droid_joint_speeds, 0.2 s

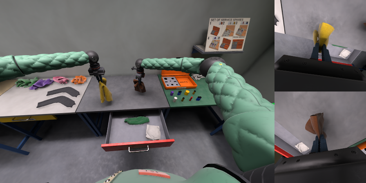R joints 85 29 -101 82 87 -76 -9, 888 -98 981, 0 0 -100, 89 -45 0, 4. L joints 95 48 -103 101 91 -80 52, 799 255 1092, 0 0 -100, -2 -100 0, 11. Torso joints 817. Base. Head -5 44. Camera 150 -5 1579, 71 -6 -70, -9 -100 0

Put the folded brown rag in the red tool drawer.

[0.01, 0.14, -0.03, 0.40, -0.07, 0.00, 0.72, 0.95, 0.00, 0.00, 0.00, 0.00, 0.00, 0.00, 0.00, 0.94, 0.002, 0.000, 0.000, 0.00, 0.00, 0.00]
